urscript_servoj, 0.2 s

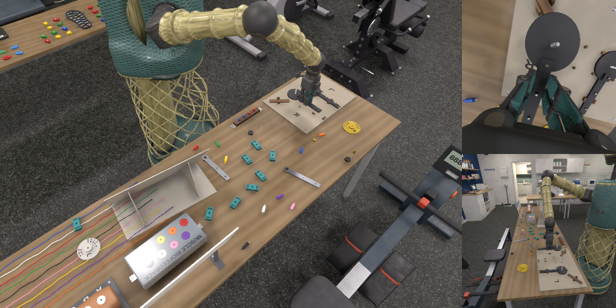R joints 120 27 32 101 -64 -47 -90, 751 -191 110, -1 0 -100, 65 76 -1, 23. Torso joints 688. Base. Camera 533 -1453 1232, -8 61 -79, 99 14 0
servoj([2.0867, 0.4736, 0.5606, 1.7638, -1.1213, -0.8172, -1.5636])
rq_move(202)
set_torso([0.688])
set_base([0.000, 0.000, 0.0000])

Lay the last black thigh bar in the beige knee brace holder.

servoj([2.0377, 0.4124, 0.5965, 1.6873, -1.0950, -0.8203, -1.5625])
rq_move(255)
